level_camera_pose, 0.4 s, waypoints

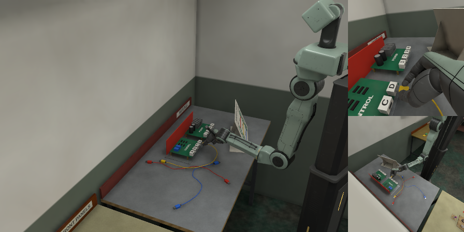R 188 1163 1793, -56 77 31, 49 0 87, 3, tips 19 40 148, 22 70 150, 8 54 76, -13 51 68. Base. Camera 1221, 0 48 88, 100 1 0
R547791698444577531549500587003t500500500i500500500m500500500r500500500 B500500500

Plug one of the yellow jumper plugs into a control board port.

R545791699444577531549500587000t504517495i503481494m500499500r500500499
